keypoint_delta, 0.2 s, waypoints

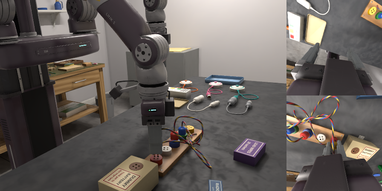R 14 282 512, 1 100 0, -9 0 -100, 21. L 44 158 868, 0 100 0, -38 0 -92, 94. Camera 341, -2 29 96, 100 6 0

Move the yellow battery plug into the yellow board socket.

R499482501497500480500500521 L499500501
